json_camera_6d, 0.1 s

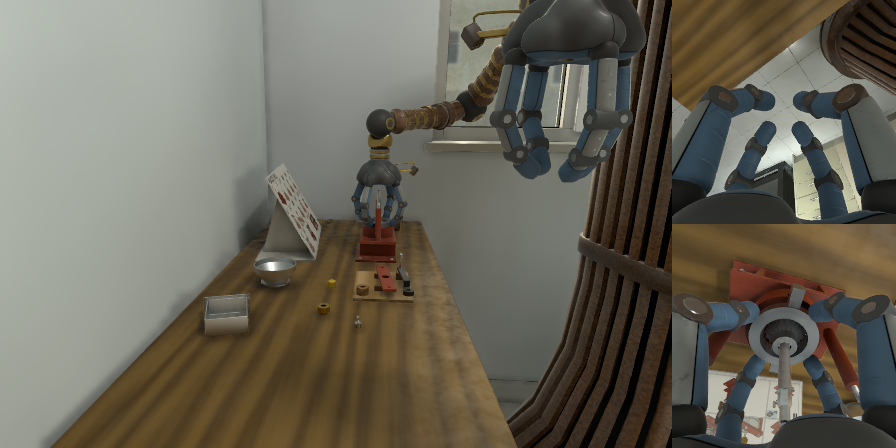R 128 -18 1351, 0 97 24, -58 20 -79, 81, tips 0 -51 179, 50 0 178, 0 50 179, -50 0 178. L 246 -69 498, 0 97 24, -9 -24 97, 36, tips 0 28 179, 27 0 179, 0 -27 179, -27 0 179. Base. Camera 420, 0 -97 -24
{"right": {"position": [0.128, -0.018, 1.351], "rotation": [0.816, 0.140, -0.561, -0.578, 0.197, -0.792], "gripper": 0.081, "thumb": [0.000, -0.051, 0.179], "index": [0.050, 0.000, 0.178], "middle": [0.000, 0.050, 0.179], "ring": [-0.050, 0.000, 0.178]}, "left": {"position": [0.246, -0.069, 0.498], "rotation": [-0.996, 0.021, -0.086, -0.088, -0.242, 0.966], "gripper": 0.036, "thumb": [0.000, 0.028, 0.179], "index": [0.027, 0.000, 0.179], "middle": [0.000, -0.027, 0.179], "ring": [-0.027, 0.000, 0.179]}, "base": [0.000, 0.000, 0.000]}

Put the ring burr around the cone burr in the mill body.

{"right": {"position": [0.128, -0.018, 1.351], "rotation": [0.816, 0.140, -0.561, -0.578, 0.197, -0.792], "gripper": 0.093, "thumb": [0.000, -0.060, 0.179], "index": [0.058, 0.000, 0.178], "middle": [0.000, 0.059, 0.179], "ring": [-0.059, 0.000, 0.178]}, "left": {"position": [0.246, -0.069, 0.498], "rotation": [-0.996, 0.020, -0.086, -0.088, -0.242, 0.966], "gripper": 0.035, "thumb": [0.000, 0.027, 0.179], "index": [0.027, 0.000, 0.179], "middle": [0.000, -0.027, 0.179], "ring": [-0.027, 0.000, 0.179]}, "base": [0.000, 0.000, 0.000]}
